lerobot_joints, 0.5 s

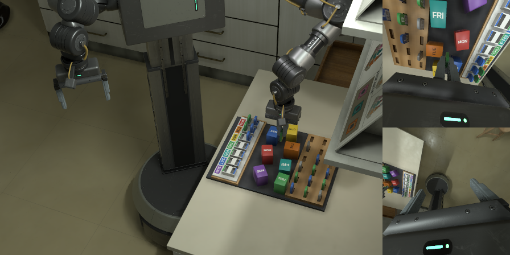R joints 141 27 -135 87 -77 45 136, 542 -327 521, 0 0 -100, 0 -100 0, 110. L joints 86 40 -114 109 -65 -11 121, 456 285 122, 0 0 -100, -59 -81 0, 7. Torso joints 878. Base. Camera 1781 -226 1606, -69 10 -71, 22 97 -7
{"right_j1.pos": 141.1, "right_j2.pos": 27.2, "right_j3.pos": -135.1, "right_j4.pos": 86.8, "right_j5.pos": -77.4, "right_j6.pos": 44.6, "right_j7.pos": 136.4, "right_grip.pos": 100, "left_j1.pos": 85.8, "left_j2.pos": 39.8, "left_j3.pos": -114.1, "left_j4.pos": 108.7, "left_j5.pos": -65.4, "left_j6.pos": -11.5, "left_j7.pos": 121.3, "left_grip.pos": 7, "t1.pos": 877.6, "forward.pos": 0.0, "left.pos": 0.0, "turn_left.pos": 0.0}

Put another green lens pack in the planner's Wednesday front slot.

{"right_j1.pos": 141.1, "right_j2.pos": 27.2, "right_j3.pos": -135.1, "right_j4.pos": 86.8, "right_j5.pos": -77.4, "right_j6.pos": 44.6, "right_j7.pos": 136.4, "right_grip.pos": 100, "left_j1.pos": 82.3, "left_j2.pos": 28.4, "left_j3.pos": -112.5, "left_j4.pos": 122.2, "left_j5.pos": -70.9, "left_j6.pos": -19.3, "left_j7.pos": 146.0, "left_grip.pos": 0, "t1.pos": 877.4, "forward.pos": -0.1, "left.pos": 0.0, "turn_left.pos": 0.0}
